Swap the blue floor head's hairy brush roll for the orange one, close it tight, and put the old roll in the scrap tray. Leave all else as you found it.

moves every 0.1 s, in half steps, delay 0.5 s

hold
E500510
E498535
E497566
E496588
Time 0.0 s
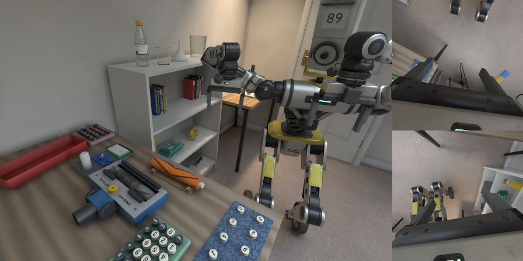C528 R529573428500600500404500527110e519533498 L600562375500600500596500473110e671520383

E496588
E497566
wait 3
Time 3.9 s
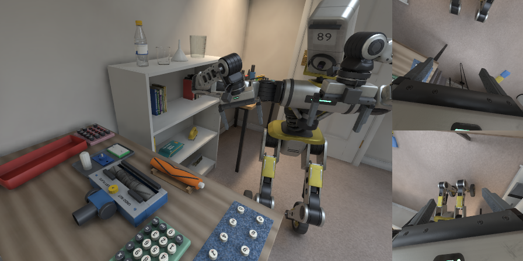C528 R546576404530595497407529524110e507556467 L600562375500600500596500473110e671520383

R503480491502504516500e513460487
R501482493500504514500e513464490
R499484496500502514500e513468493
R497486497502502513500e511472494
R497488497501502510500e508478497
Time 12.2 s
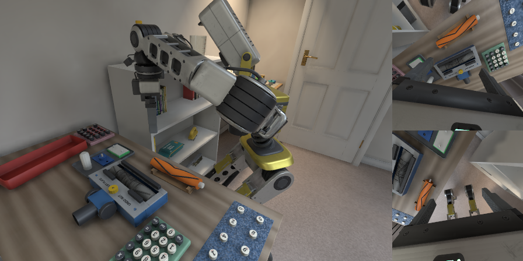C528 R459566434500600500480500598110e475519503 L471562375500600500520500402110e523530330

B524501569
B526502574
B526502577
R500500498 B526502577
B526502575
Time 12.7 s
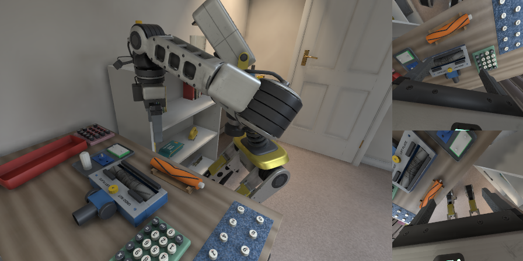C528 R454566415500600500464500593110e457519484 L476562359500600500536500407110e536530323

B525502571
B522502566
B519501558
R501500502 B517501549
B513500539
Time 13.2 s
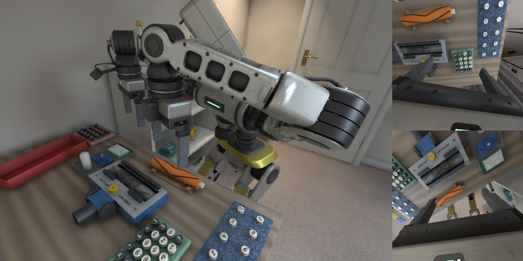C528 R454566379500600500437499578110e437519448 L492562332500600500563500422110e558530317

B509500528
L499500502 B505500515
R497498501 L497500501
R497500501
hold
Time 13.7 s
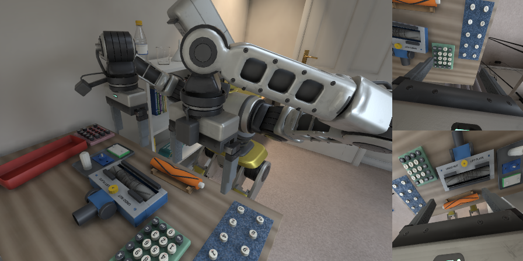C528 R459566357499600500423499564110e429519420 L505562318500600500577500436110e575530316

hold
hold
R488516504500520500460 L503506519500482500460
R474534506500544500460 L506512537500462500460
R462548508500562500460 L509518551500446500460
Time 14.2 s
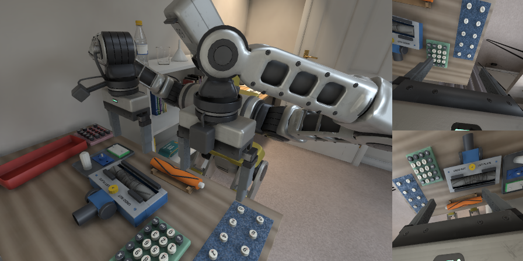C528 R461566353499600500421500561110e428519417 L508562316500600500579500439110e577530316

R456556507500572500470e480508522 L509520560500436500460
R453558508500576500500e482508523 L512522566500430500469
R453556508500578500500e483510521 L513522568500430500500e513480514
R455556509500574500500e483510519 L513522568502430501500e511478515
R458552508498568499500e484510517 L511522567502428501500e506476516
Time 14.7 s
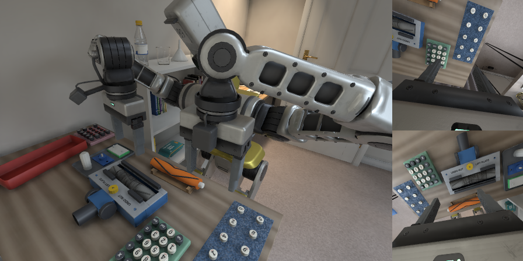C528 R457571354499600500436499577070e425521419 L509564322500600500589500455065e579529317

R467540506498554499500e488508512 L512524566500428500500e502474516
R479528504500538500500 L512522566500430500500e497472518
R490514502500520500500 L510520563502434501500e496472520
L509520556502440501500
L507516544500452500500
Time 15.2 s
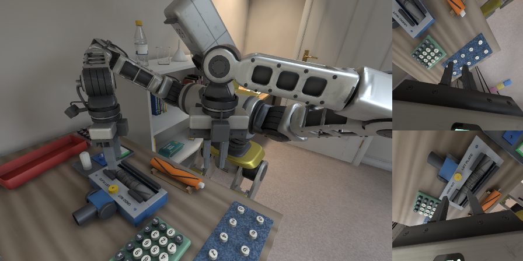C528 R445586356500600500500500600044e420524424 L512570340500600500598500518022e581524321

L505510530500468500500
L503504514502484501500
hold
L500500500
hold
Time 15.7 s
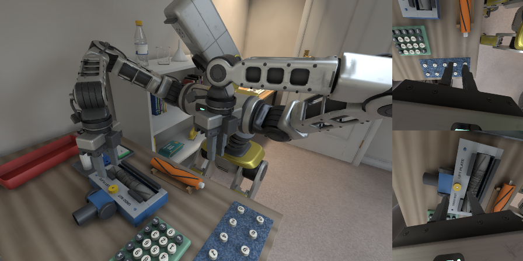C528 R441592357501600500525500597044e419524425 L515576356500600500571500571022e580516326

hold
hold
hold
hold
hold
R498524499
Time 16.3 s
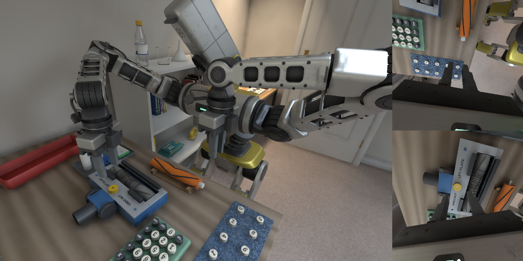C528 R441591357500600500524500597044e419524425 L516577359500600500563500578022e580516326

R499548497
R501562498 L500500500
R500562500
R500552500
R500538500
R500526500499500502500
R500520500e502500494
R500510500
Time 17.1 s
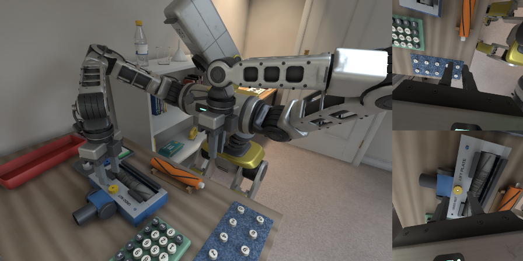C528 R441602357500600500524500597044e418529423 L516577359500600500563500578022e580516326

hold
R500500500
hold
R500500500500500500460
R500500500500500500460
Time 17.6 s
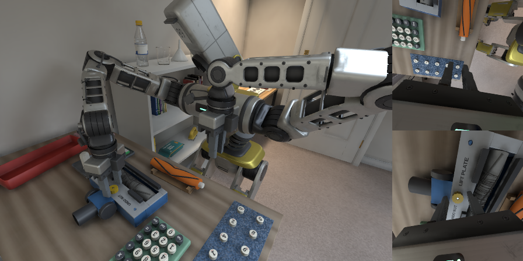C528 R441610357500600500524500597044e417531421 L516577359500600500563500578022e580516326

R500500500500500500465
hold
hold
hold
R500504500500496500500
R500508500500486500500
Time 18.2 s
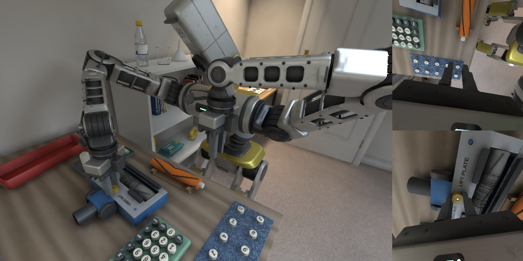C528 R441610357500600500524500597024e417531421 L516577359500600500563500578022e580516326

R500508500500464500500
R500508500500442500500
R500508500500432500500
R500508500500436500500e496512500
R500508500500460500500
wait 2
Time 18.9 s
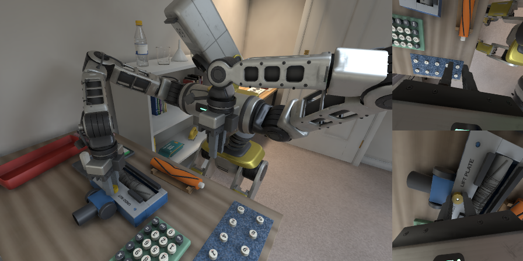C528 R441610357500600500494500600024e416533421 L516577359500600500563500578022e580516326

R500504500502466501500
R500500500502430501500
R500500500500410500500e493512501
R500500500500402500500
R500500500500398500500
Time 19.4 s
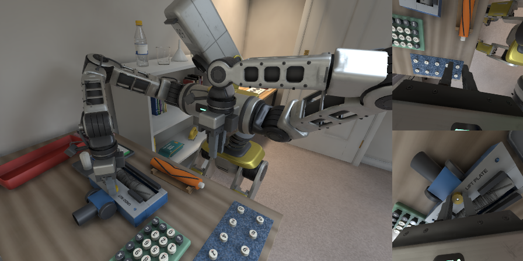C528 R441610357500600499470501596024e416534421 L516577359500600500563500578022e580516326

R499500502500398500500e495514502
R499500502500398500500
R499500502500398500500
R497500501500398500500e496510500
R497500501499398502500
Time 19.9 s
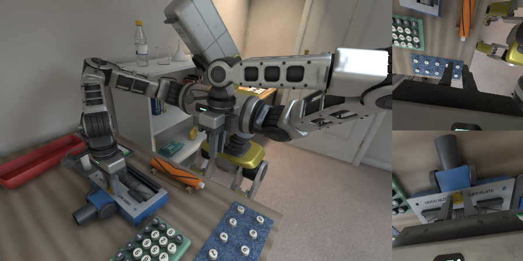C528 R441610357500600500410500545024e414539422 L516577359500600500563500578022e580516326

R497500501499398502500
R497500501499398502500e497508501
R497500501499398502500
R497500501497398501500
R497500501498398499500
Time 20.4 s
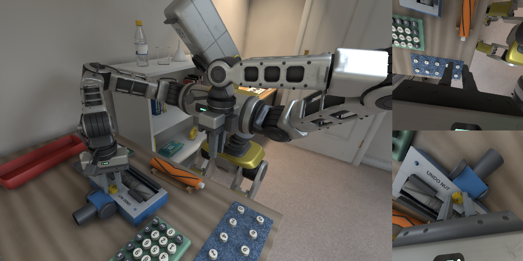C528 R441610357500600500412500453024e412542422 L516577359500600500563500578022e580516326

R497500501500396500500e497508501
R497500501497396501500
R497500501497398501500
R498500499500398500500e497508501
R498500499500398500500
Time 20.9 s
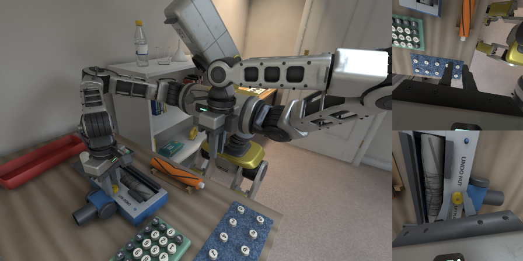C528 R441610357501600500488500401024e411546422 L516577359500600500563500578022e580516326

R498500499498398499500e497508501
R498500499498398499500
R498500499498398499500e499504502
R498500499498404499500
R498500499500440500500
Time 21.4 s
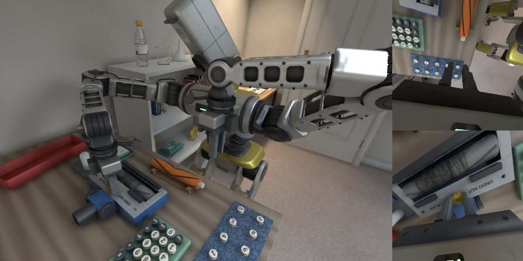C528 R441610357500600501575500434024e411548422 L516577359500600500563500578022e580516326

R498500499500478500500
hold
hold
R498500499500524500512
R498500499500550500500
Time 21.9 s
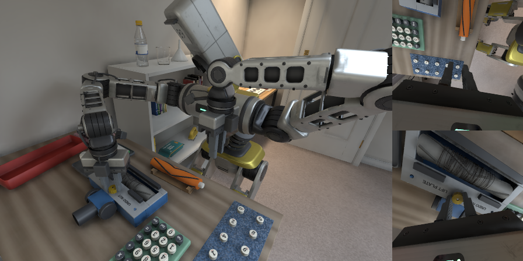C528 R441610357500600501599500510024e410550422 L516577359500600500563500578022e580516326

R500500500500574500500e502488501
R500500500500594500500
R503500499500602500500
R500500500500604500500
R500500500500604500500e502488501
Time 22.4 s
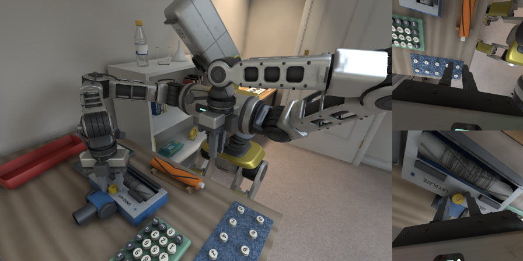C528 R440610357500600501600500495036e410550422 L516577359500600500563500578022e580516326

R500500500500604500500
R500500500500602500500
R500500500500602500500e504486500
R500500500500604500500
R502500501500604500500
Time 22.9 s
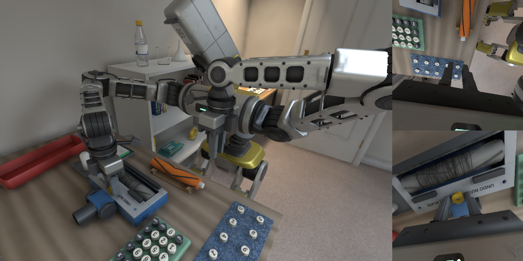C528 R440610357500600500547500412036e411547422 L516577359500600500563500578022e580516326

R500500500500604500500e504486500
R500500500501604498500
R500498500501604498500
R500500500500604500500e505486498
R500500500500604500500
